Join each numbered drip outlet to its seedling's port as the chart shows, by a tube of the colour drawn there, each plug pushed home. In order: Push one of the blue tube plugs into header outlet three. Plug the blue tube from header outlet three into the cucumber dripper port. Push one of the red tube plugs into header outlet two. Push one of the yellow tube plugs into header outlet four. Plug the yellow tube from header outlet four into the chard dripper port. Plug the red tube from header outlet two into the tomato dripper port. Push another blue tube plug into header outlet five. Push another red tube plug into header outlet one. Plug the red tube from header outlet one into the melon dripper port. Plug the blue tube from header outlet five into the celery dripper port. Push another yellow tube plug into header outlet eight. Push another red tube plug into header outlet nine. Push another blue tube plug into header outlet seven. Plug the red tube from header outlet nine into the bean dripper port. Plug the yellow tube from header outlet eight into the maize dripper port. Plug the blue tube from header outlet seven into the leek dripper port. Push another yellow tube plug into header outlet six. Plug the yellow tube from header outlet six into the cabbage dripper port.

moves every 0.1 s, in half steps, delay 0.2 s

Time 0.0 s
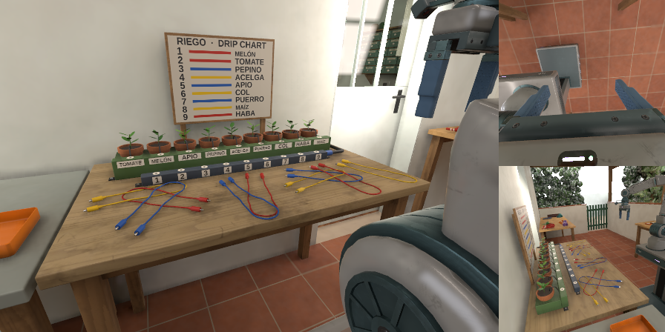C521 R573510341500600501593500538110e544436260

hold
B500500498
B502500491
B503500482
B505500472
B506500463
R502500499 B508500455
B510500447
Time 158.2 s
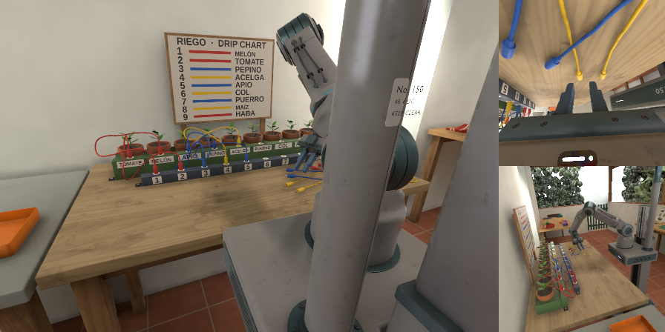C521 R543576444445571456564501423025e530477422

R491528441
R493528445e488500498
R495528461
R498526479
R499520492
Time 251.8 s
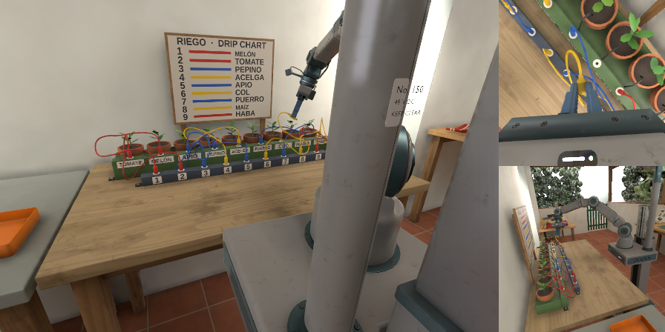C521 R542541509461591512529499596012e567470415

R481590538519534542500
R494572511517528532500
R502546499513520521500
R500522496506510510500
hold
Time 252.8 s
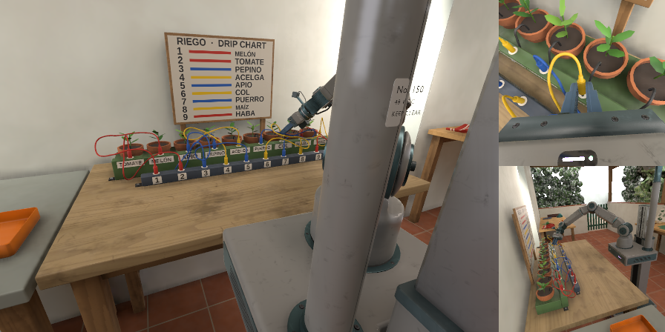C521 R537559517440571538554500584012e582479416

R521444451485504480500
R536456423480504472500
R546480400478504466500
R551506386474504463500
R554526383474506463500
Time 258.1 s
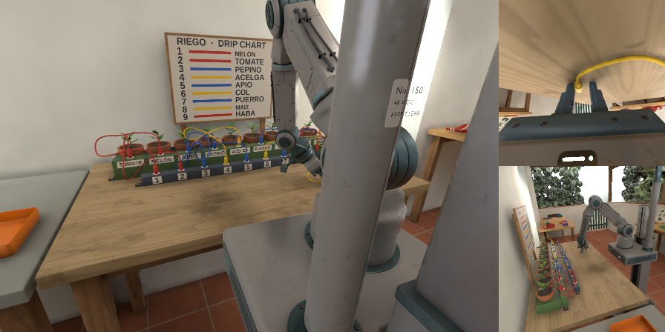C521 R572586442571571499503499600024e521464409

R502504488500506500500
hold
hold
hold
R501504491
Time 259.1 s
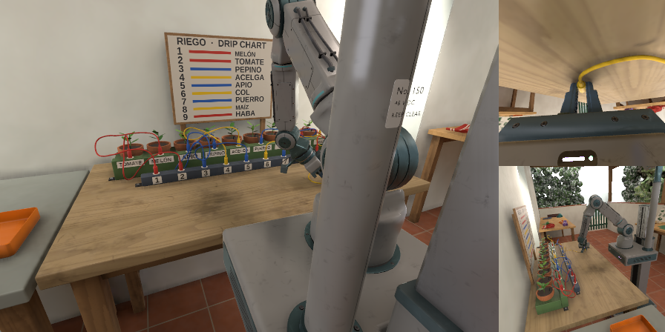C521 R572586440571571496506499600013e521464408

R503488501
R502468504500500504500
R494438513502504516500
R489418526503508529500
R480410551504512537500
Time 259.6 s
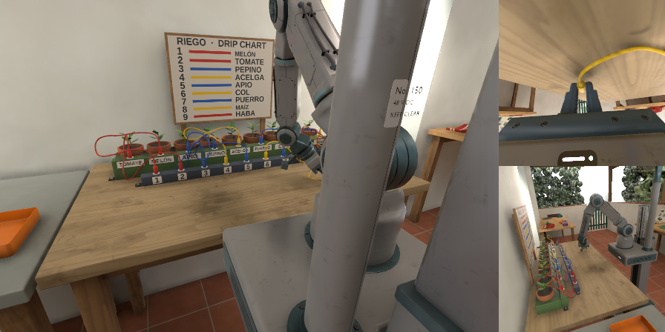C521 R571580441567574496507499600013e526458404

R469416573505514543500
R461424591506516547500
R459430596507516549500
R456436600509516548500
R454438600511514547500
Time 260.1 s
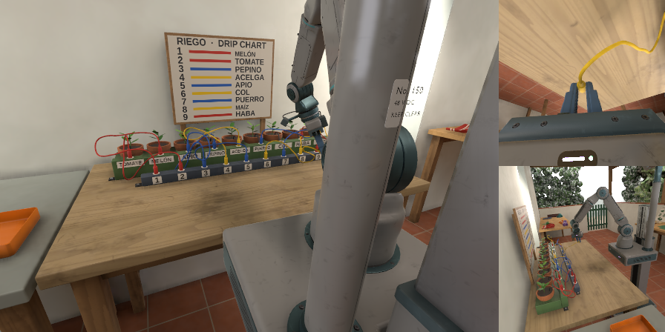C521 R565560457538592494518499598013e541449394

R453440601512514547500
R453444603514516546500
R451450604516516545500
R449458607517516547500
R447474610517516547500
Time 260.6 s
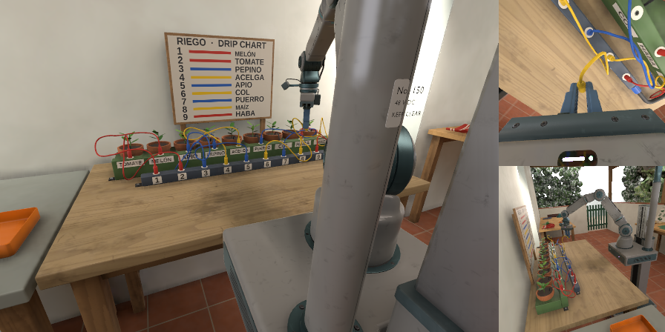C521 R553544483498600501531500595013e551452399

R448496612518516544500
R451530608520516544500
R457558595523516545500
R471582568524516544500
R485588538523516540500
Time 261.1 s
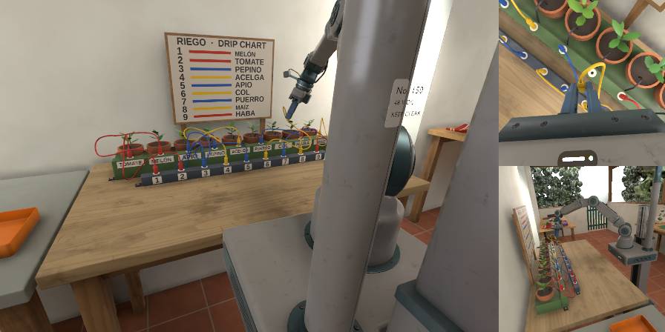C521 R539545513457588521545500589013e562469415

R496572512517514532500
R500550500513510523500
R500526496
hold
hold
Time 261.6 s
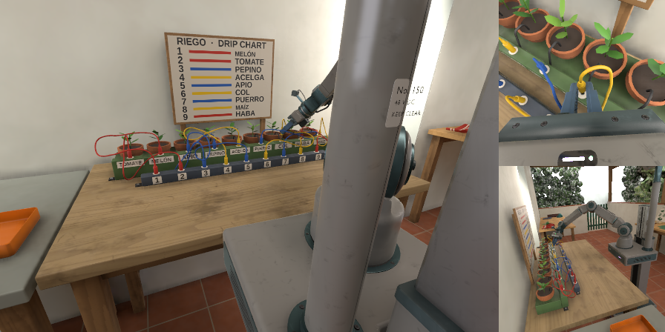C521 R537560517441571538553500584013e577477417

R499502498500500500500
hold
R500506500
R500516500
R500522500
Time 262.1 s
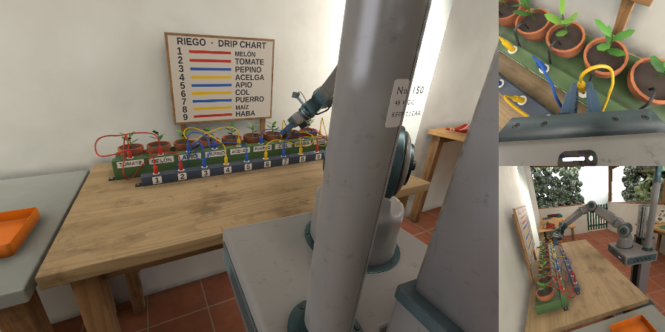C521 R537560517441571538553500584013e577478417

R500522500
R500514500
hold
R501504497
hold
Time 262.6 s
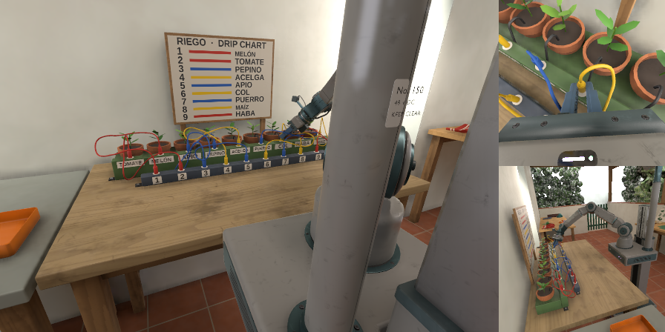C521 R537564517440571538554499584013e578480418

hold
R499512498
R497518499
R497524499
R497526499
hold
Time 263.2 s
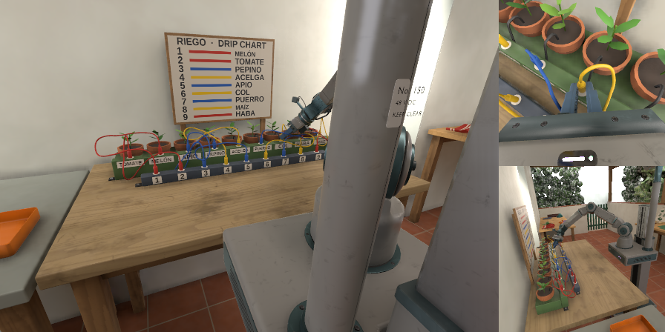C521 R537565517440570539554499584013e578481418

R497518499
hold
hold
R497506499
R499498498
R499496498
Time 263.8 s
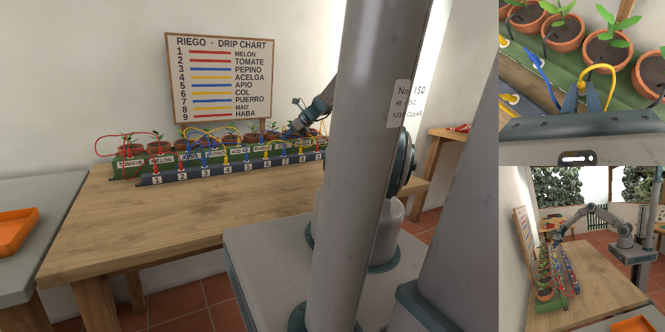C521 R537566517440570539554499584013e579481419

hold
hold
R500498500
hold
hold
hold
R500500500
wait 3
R500500500500500500513
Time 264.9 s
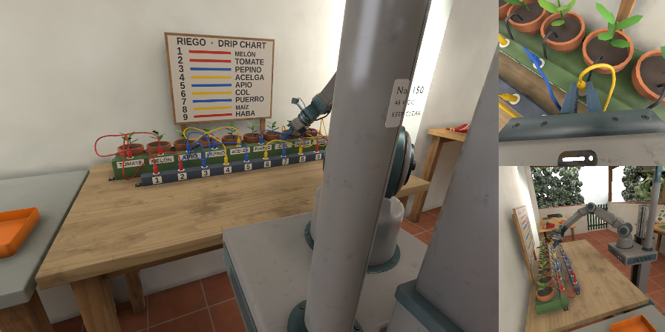C521 R537566517441571538553500585013e578481419

hold
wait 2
R501496497
R509482494
R520462485500502500500
R542438470499508498500
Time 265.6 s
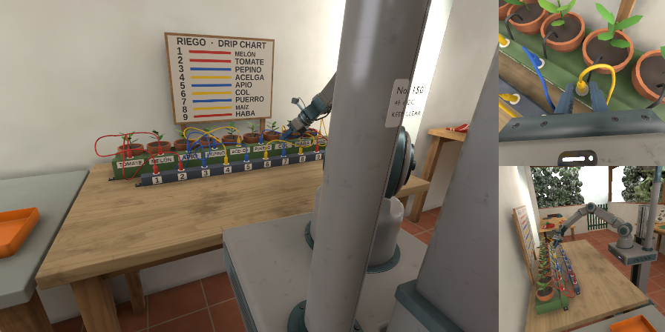C521 R537566517441571538553500585025e578480418

R563424453497516497500
R584424436495528493500
R595438425493536492506
R593458421493538492500
R582474430491538493507
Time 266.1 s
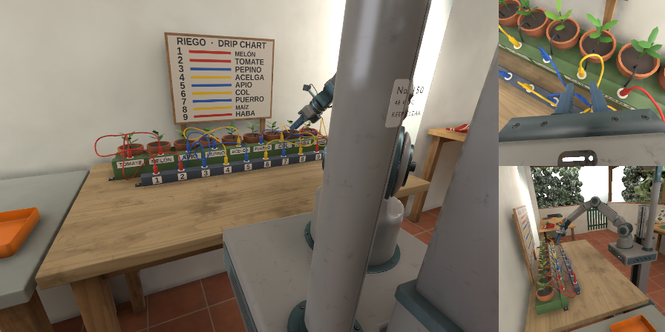C521 R550551508447573543563500578026e580465405

R560488450491530495500
R537492470494520496500
R518498486
hold
R500502500500500500500
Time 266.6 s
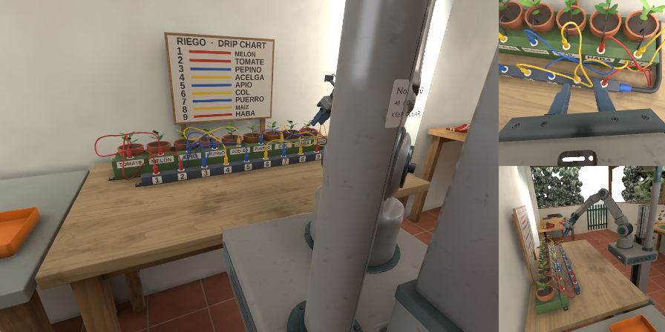C521 R568544493465578551583500556039e576451389

hold
R500500500
hold
hold
hold
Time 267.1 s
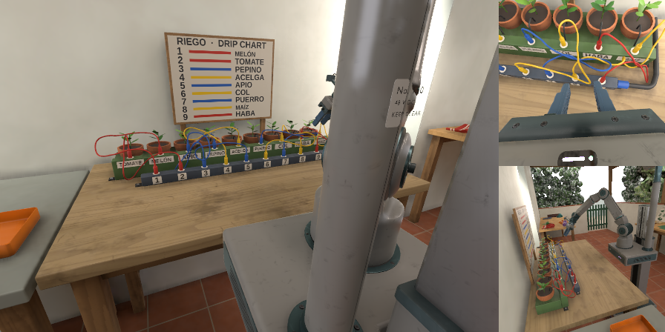C521 R569544492466579552583500555039e576451388

hold
hold
hold
hold
hold
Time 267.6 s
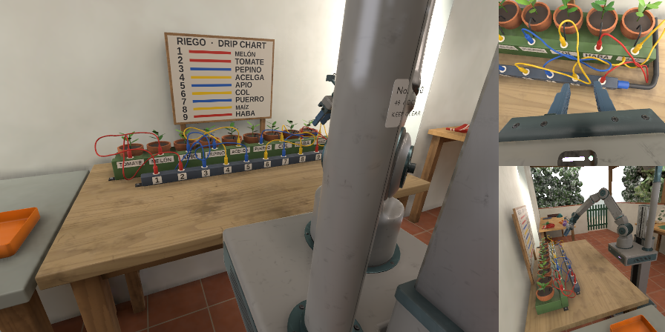C521 R569544492466579552583500556039e576451388

done
